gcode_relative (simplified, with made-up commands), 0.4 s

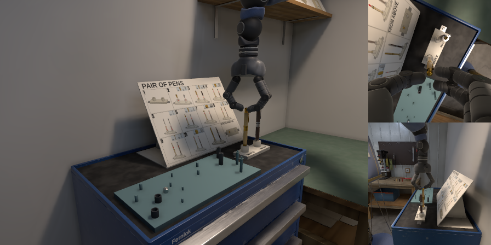R 637 -335 163, 0 0 -100, -99 -17 0, 15, tips 0 -19 159, 15 18 160, -15 18 160. Base. Camera 304 400 312, 62 -75 -23, -77 -63 -2

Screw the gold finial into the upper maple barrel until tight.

G91 G1 X-4.6 Y-3.8 Z-0.2 A0.1 B0.1 C41.4 S15.1
